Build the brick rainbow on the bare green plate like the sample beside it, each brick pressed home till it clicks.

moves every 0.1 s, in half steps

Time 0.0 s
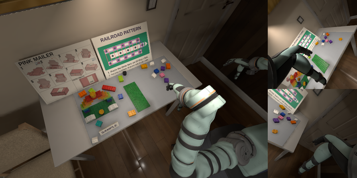C560 R643638365500600500477500597081t513490603i518589604m503590605e724595348 L545618309500600500523500403081t513510603i518411604m503410605e547632243

R503498499 L503496499
L503498499
R503498499
R503500499e497494503 Le500490489
Re497486503 Le501484481
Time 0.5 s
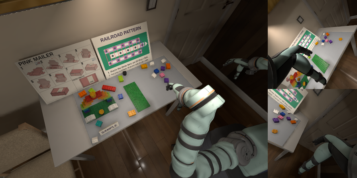C560 R643638365500600500477500597081t513490603i518589604m503590605e724595349 L545618310500600500523500403081t513510603i518411604m503410605e547632242

Re497482501 L503496497e502480477
Re497484503 L503500497e502480477
Re497482503 Le503476475
Re497478503 Le504472472
Re496478500 Le504470472
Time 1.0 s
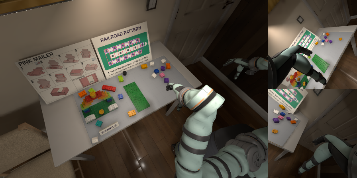C560 R643638365500600500477500597081t513490603i518589604m503590605e723589348 L545619310500600500523500403081t513510603i518411604m503410605e548626235

Re496478500 Le504468474
Re496478500 Le504470474
Re494476500 Le503468475
Re494476500 Le503466475
Re494476500 L503496499e505464476
